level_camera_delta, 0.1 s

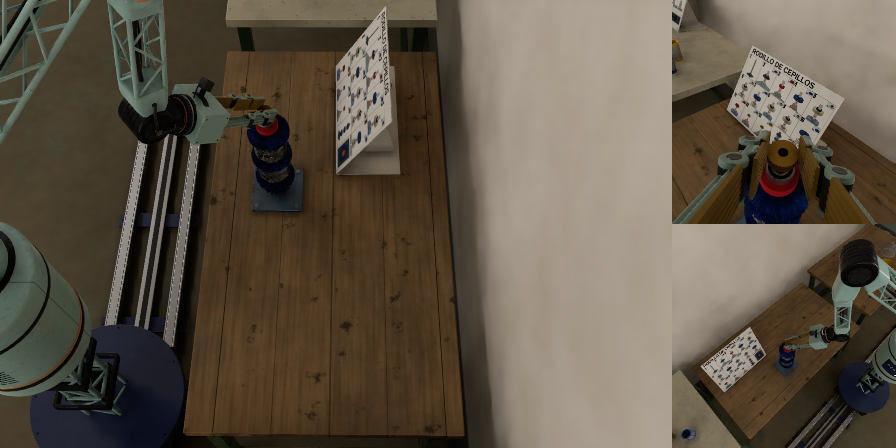R -198 1319 1025, 62 60 51, 64 0 -77, 36. Base. Camera 1712, -1 88 47, 100 1 0

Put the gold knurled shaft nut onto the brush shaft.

R500507500500500500490
